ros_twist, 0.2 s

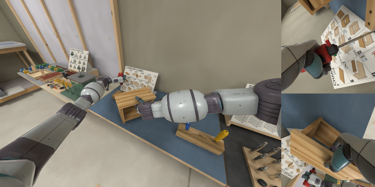R 721 228 967, 74 67 1, 2 -1 -100, 11, tips 22 40 152, 26 72 154, 5 72 153. L 1035 489 982, 100 -1 -5, 0 99 -11, 0, tips 13 -56 140, 27 -38 131, 8 -44 97. Base. Head 18 37. Camera 204 27 1448, 76 25 -60, 31 -95 0

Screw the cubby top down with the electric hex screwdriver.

right_twist: {linear: {x: 0.000, y: 0.000, z: 0.000}, angular: {x: 0.00, y: 0.00, z: 0.00}}
right_gripper: {position: 0.000}
right_thumb: {thumb_x: 0.000, thumb_y: 0.000, thumb_z: 0.000}
right_index: {index_x: 0.000, index_y: 0.000, index_z: 0.000}
right_middle: {middle_x: 0.000, middle_y: 0.000, middle_z: 0.000}
left_twist: {linear: {x: 0.002, y: -0.001, z: -0.004}, angular: {x: 0.00, y: 0.00, z: 0.00}}
left_gripper: {position: 0.000}
left_thumb: {thumb_x: 0.000, thumb_y: 0.000, thumb_z: 0.000}
left_index: {index_x: 0.000, index_y: 0.000, index_z: 0.000}
left_middle: {middle_x: 0.000, middle_y: 0.000, middle_z: 0.000}
cmd_vel: {linear: {x: 0.000, y: 0.000}, angular: {z: 0.00}}
head: {pan: 0.00, tilt: 0.00}
